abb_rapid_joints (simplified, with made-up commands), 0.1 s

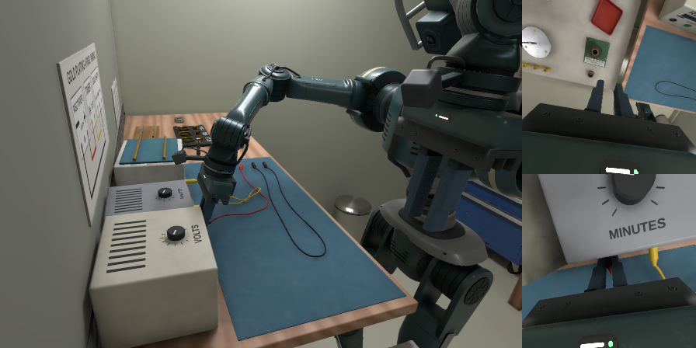R joints 98 15 -109 73 -92 68 -121, 595 -62 49, 29 0 -96, 1 -100 1, 12. L joints 138 63 -112 101 -69 103 -143, 417 339 275, 9 0 -100, 0 -100 0, 20. Torso joints 487. Base. Camera 701 568 453, -33 -85 -41, -94 34 5
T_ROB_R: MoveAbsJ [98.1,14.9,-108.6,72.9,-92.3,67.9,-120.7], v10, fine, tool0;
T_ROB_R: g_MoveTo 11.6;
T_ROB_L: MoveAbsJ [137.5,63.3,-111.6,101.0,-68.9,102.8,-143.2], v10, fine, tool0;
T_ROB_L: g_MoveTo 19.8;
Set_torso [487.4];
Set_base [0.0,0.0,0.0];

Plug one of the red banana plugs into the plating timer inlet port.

T_ROB_R: MoveAbsJ [98.2,15.1,-108.6,73.4,-92.5,67.9,-120.3], v20, fine, tool0;
T_ROB_R: g_MoveTo 26.9;
Set_base [-0.1,0.0,0.0];
